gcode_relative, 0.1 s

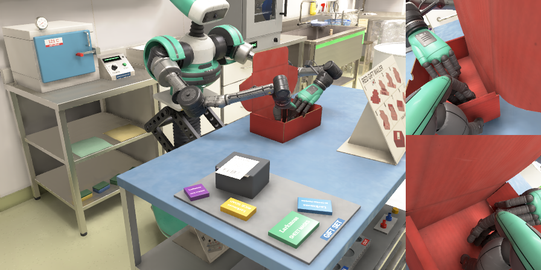R 548 -51 867, 0 -1 -100, -37 93 -1, 22, tips 18 27 124, 21 63 124, 5 66 125, -12 67 122, -27 70 109. L 529 102 885, -40 2 -92, 7 100 -2, 21, tips 16 -31 122, 21 -66 124, 4 -69 124, -12 -74 121, -28 -69 109. Base. Camera 1266 -1239 1424, -64 66 -39, 73 68 -3

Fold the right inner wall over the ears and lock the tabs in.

T1 G91 G1 X0.0 Y0.0 Z0.0 A0.0 B0.0 C0.0 S22.0
T2 G91 G1 X0.4 Y0.3 Z0.2 A0.2 B0.5 C-0.5 S3.4
T2 M100 (thumb) 0.0 -1.4 -0.1
T2 M100 (index) 0.3 2.0 -0.5
T2 M100 (middle) -0.1 1.3 -0.2
T2 M100 (ring) 0.0 1.7 0.0
